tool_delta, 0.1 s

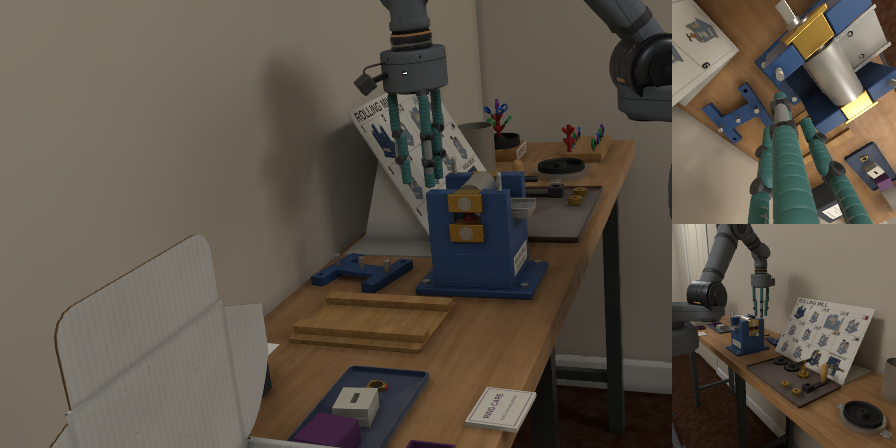R 103 332 1357, 1 100 0, 93 -1 -36, 43. Base. Camera 511, -3 28 96, 99 12 0

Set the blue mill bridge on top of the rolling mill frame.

R500500500500500500517
